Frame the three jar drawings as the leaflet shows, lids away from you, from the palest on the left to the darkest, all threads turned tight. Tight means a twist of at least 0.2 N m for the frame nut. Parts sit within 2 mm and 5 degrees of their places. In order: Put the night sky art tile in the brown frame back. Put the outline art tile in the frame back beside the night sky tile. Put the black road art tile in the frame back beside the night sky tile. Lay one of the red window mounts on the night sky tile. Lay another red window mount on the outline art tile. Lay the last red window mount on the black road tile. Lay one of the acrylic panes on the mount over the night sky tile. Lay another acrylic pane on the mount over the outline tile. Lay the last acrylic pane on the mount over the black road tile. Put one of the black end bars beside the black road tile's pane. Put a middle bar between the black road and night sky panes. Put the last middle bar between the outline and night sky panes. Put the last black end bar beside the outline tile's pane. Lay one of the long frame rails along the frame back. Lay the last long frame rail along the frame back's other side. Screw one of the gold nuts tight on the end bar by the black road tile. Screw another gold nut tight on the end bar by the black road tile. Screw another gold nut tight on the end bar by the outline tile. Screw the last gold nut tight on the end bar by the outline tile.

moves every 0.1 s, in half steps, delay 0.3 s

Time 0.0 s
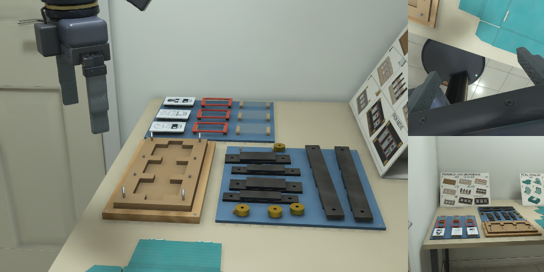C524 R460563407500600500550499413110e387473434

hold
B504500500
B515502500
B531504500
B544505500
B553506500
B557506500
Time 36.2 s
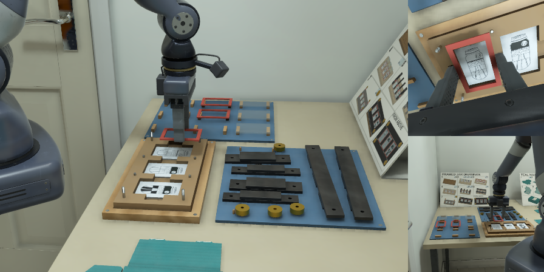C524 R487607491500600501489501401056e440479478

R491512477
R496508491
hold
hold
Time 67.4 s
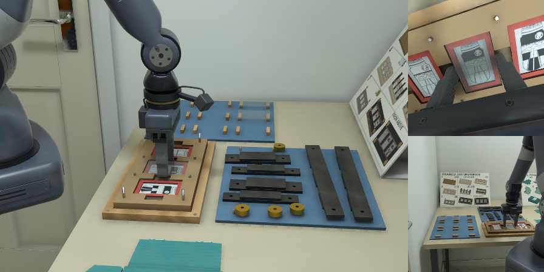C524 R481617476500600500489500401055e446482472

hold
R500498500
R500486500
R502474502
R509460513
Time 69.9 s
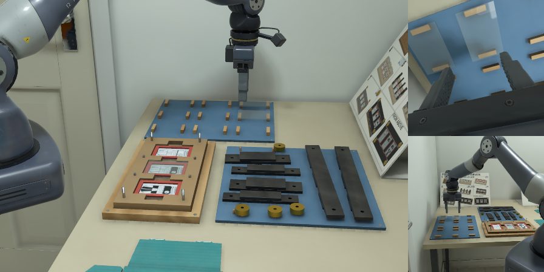C524 R526608560499600500488500401067e465517516

R512514518
R505508505
hold
hold
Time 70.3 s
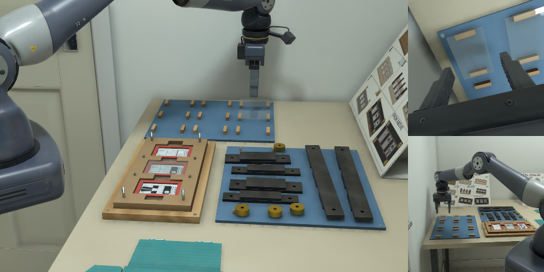C524 R532611571500600500488500401067e469530521

hold
hold
hold
R499496496
hold
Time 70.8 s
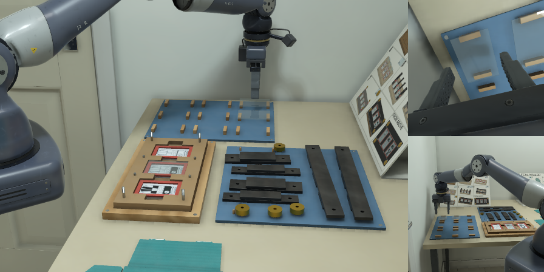C524 R533612572500600500488500401067e469531521

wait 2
R498508498
R498518498
R498526498
R498526498
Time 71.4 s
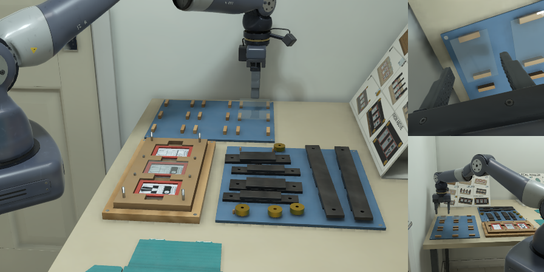C524 R533611572500600500488500401067e469530521

R498518498
R498510498500498500500
hold
hold
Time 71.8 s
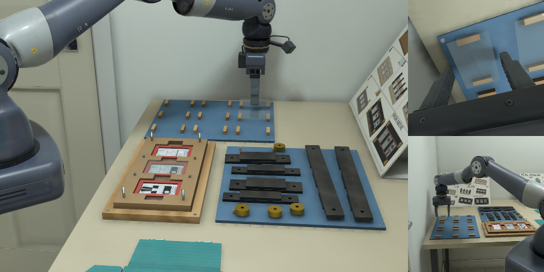C524 R532616572500600500488500401067e469532521

hold
R500498498500500500484
hold
hold
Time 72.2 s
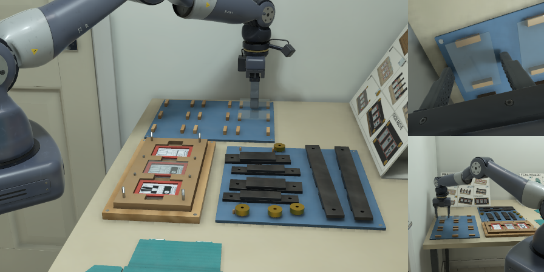C524 R532618572500600500489500401067e470533522

hold
hold
hold
hold
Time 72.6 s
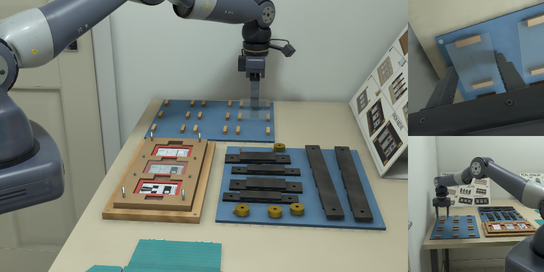C524 R532618572500600500489500401055e470533522

hold
R500492498
R500480498
R494464491
R486448478
R473446458
R459464435
R447482419
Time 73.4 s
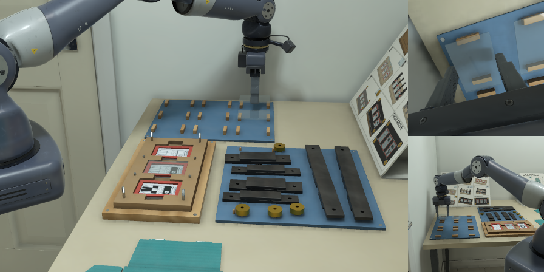C524 R532614571500600500489500401055e469530521

R439492408
R437496406
R437498406
R439498406
